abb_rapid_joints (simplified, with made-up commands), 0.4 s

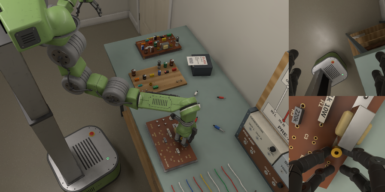R joints 49 1 65 29 33 -110 -25, 400 -575 45, 1 -8 -100, 98 20 0, 16, tips 18 -16 147, 18 17 147, -18 12 146, -18 -12 146. L joints 35 -11 91 32 120 147 -131, 441 446 191, 0 0 -100, 80 -60 0, 126, tips 18 74 147, 18 -74 147, -18 -74 147, -18 74 147. Torso joints 790. Base. Camera -102 -962 1124, 36 52 -77, 82 -58 -1
T_ROB_R: MoveAbsJ [48.6,0.6,64.7,28.9,33.1,-109.8,-24.9], v10, fine, tool0;
T_ROB_R: g_MoveTo 16.5;
T_ROB_R: Set_thumb [18.5,-15.9,147.0];
T_ROB_R: Set_index [18.4,16.6,146.7];
T_ROB_R: Set_middle [-18.4,11.8,145.8];
T_ROB_R: Set_ring [-18.4,-11.8,146.2];
T_ROB_L: MoveAbsJ [34.7,-10.7,91.3,32.0,120.3,147.3,-130.9], v10, fine, tool0;
T_ROB_L: g_MoveTo 126.1;
T_ROB_L: Set_thumb [18.4,74.0,146.6];
T_ROB_L: Set_index [18.4,-74.1,146.5];
T_ROB_L: Set_middle [-18.4,-74.1,146.5];
T_ROB_L: Set_ring [-18.4,74.1,146.5];
Set_torso [790.1];
Set_base [0.0,0.0,0.0];

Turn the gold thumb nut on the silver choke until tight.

T_ROB_R: MoveAbsJ [48.5,0.8,66.5,25.9,32.0,-109.6,-9.8], v30, fine, tool0;
T_ROB_R: g_MoveTo 0.0;
T_ROB_R: Set_thumb [18.7,-4.0,142.2];
T_ROB_R: Set_index [18.4,-0.2,139.8];
T_ROB_R: Set_middle [-18.4,-3.7,139.3];
T_ROB_R: Set_ring [-18.4,4.1,139.6];
Set_base [0.1,0.0,0.0];
